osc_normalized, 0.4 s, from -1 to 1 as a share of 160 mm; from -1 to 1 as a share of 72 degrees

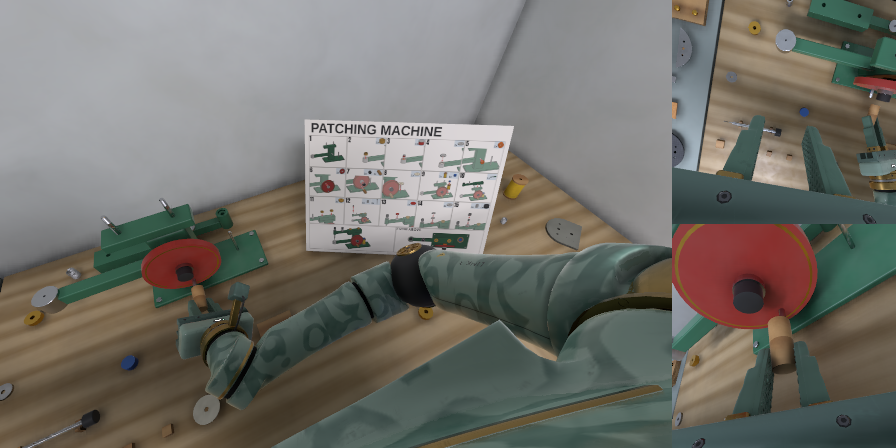R 431 105 64, 84 27 -47, 0 -87 -50, 21. L 433 339 322, 21 0 -98, 0 -100 0, 36. Base. Head -26 52. Camera 121 -32 602, 55 -27 -79, -44 -90 0

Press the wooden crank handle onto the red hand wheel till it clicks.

[0.022, 0.017, -0.046, 0.000, 0.000, 0.000, 1.00, 0.000, 0.000, 0.000, 0.000, 0.000, 0.000, 0.34, 0.000, 0.000, 0.000, 0.000, 0.000]
